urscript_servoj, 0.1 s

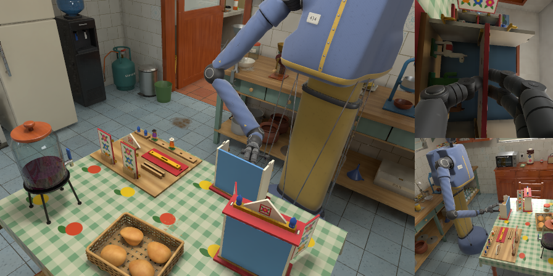R joints 29 31 -106 97 67 0 33, 595 65 118, 81 57 13, -12 -5 99, 2, tips 0 -12 175, 15 13 177, -15 12 176. Torso joints 899. Base. Camera 1374 648 880, -56 -62 -55, -76 65 6
servoj([0.5148, 0.5432, -1.8529, 1.6940, 1.1635, -0.0011, 0.5831])
rq_move(252)
set_thumb([0.000, -0.012, 0.175])
set_index([0.015, 0.013, 0.177])
set_middle([-0.015, 0.012, 0.176])
set_torso([0.899])
set_base([0.000, 0.000, 0.0000])

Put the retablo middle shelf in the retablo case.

servoj([0.5233, 0.5383, -1.8409, 1.6817, 1.1464, -0.0093, 0.5964])
rq_move(255)
set_thumb([0.000, 0.006, 0.166])
set_index([0.015, -0.003, 0.170])
set_middle([-0.015, -0.003, 0.170])
set_base([0.000, 0.000, 0.0001])
